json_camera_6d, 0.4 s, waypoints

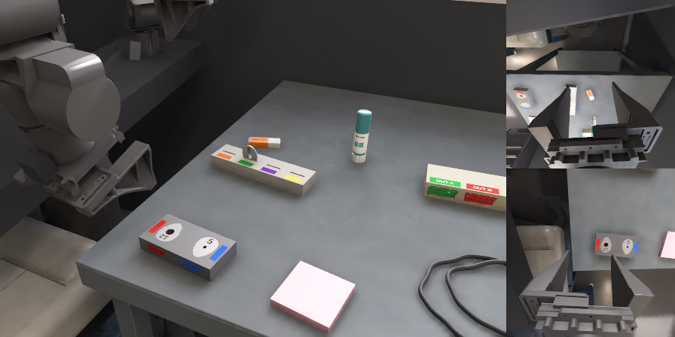R -161 5 563, 18 66 73, 85 27 -45, 75. L -137 -258 813, 4 86 51, 33 -50 80, 75. Camera 1193, -1 -85 -53
{"right": {"position": [-0.161, 0.005, 0.563], "rotation": [0.492, -0.704, 0.511, 0.852, 0.271, -0.448], "gripper": 0.075}, "left": {"position": [-0.137, -0.258, 0.813], "rotation": [-0.944, -0.135, 0.300, 0.327, -0.496, 0.804], "gripper": 0.075}}

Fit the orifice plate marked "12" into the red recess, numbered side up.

{"done": true}
